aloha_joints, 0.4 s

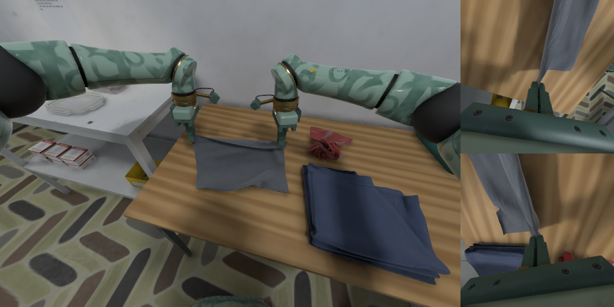R joints 109 24 -99 74 -121 117 -79, 585 -172 897, -13 -11 -99, 99 -3 -12, 3. L joints 120 17 -117 69 -92 98 -78, 595 130 906, -12 1 -99, -99 3 12, 2. Torso joints 220. Base. Head 0 47. Camera 199 0 1252, 68 0 -73, 0 -100 0
[2.093, 0.299, -2.039, 1.198, -1.610, 1.711, -1.359, 0.02, 1.911, 0.426, -1.728, 1.288, -2.111, 2.036, -1.378, 0.02, 0.220, 0.000, 0.000, 0.000, 0.000, 0.821]

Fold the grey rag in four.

[2.005, 0.215, -2.053, 0.987, -1.610, 1.697, -1.462, 0.00, 1.856, 0.344, -1.746, 1.091, -2.113, 1.972, -1.461, 0.03, 0.220, 0.000, 0.000, 0.000, 0.000, 0.819]
